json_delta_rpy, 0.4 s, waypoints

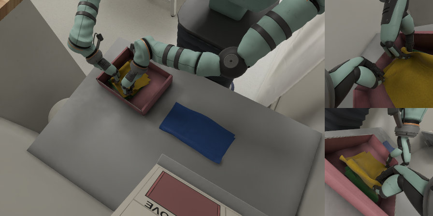R 443 -254 837, 0 1 -100, 6 100 1, 0, tips 14 35 102, 19 47 104, 3 48 104. L 451 -158 846, 3 0 -100, -99 15 -3, 0, tips 14 -37 102, 18 -48 104, 4 -46 104. Base. Camera 674 181 1598, -28 -23 -93, -57 82 -3

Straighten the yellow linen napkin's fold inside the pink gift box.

{"right": {"position": {"x": 0.4, "y": 0.4, "z": 0.6}, "rotation": {"roll": -0.1, "pitch": 0.5, "yaw": -0.3}, "thumb": {"thumb_x": 1.0, "thumb_y": 12.0, "thumb_z": -5.2}, "index": {"index_x": -1.2, "index_y": -9.3, "index_z": -3.9}, "middle": {"middle_x": 0.4, "middle_y": -2.9, "middle_z": -1.0}}, "left": {"position": {"x": 7.2, "y": 0.1, "z": -10.0}, "rotation": {"roll": -0.8, "pitch": -3.6, "yaw": 0.0}, "thumb": {"thumb_x": 0.6, "thumb_y": -5.9, "thumb_z": -2.3}, "index": {"index_x": -0.4, "index_y": 5.9, "index_z": -2.1}, "middle": {"middle_x": 0.0, "middle_y": 0.2, "middle_z": -0.5}}}
